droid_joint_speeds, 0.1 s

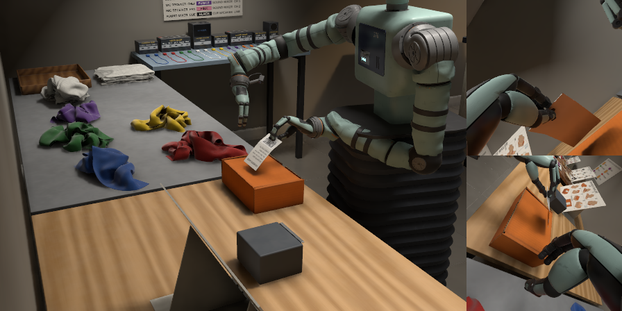R joints 50 55 -51 103 105 -66 -19, 454 -129 162, 9 2 -100, 13 99 3, 36, tips 13 15 105, 18 63 105, 4 63 105. L joints -4 4 -50 111 69 73 -124, 396 64 166, 82 21 -53, -52 -13 -85, 0, tips 13 -37 104, 18 -45 105, 3 -45 104. Torso joints 321. Base. Camera 768 1468 686, -16 -92 -37, -98 18 -2

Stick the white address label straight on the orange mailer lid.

[0.00, 0.00, 0.00, 0.00, 0.00, 0.00, 0.00, 0.56, 0.000, 0.000, 0.000, 0.000, 0.000, 0.000, 0.000, 0.000, 0.000, 0.00, 0.00, 0.00, 0.00, 0.00, 0.00, 0.00, 1.00, 0.000, 0.000, 0.000, 0.000, 0.000, 0.000, 0.000, 0.000, 0.000, 0.000, 0.000, 0.000, 0.00]
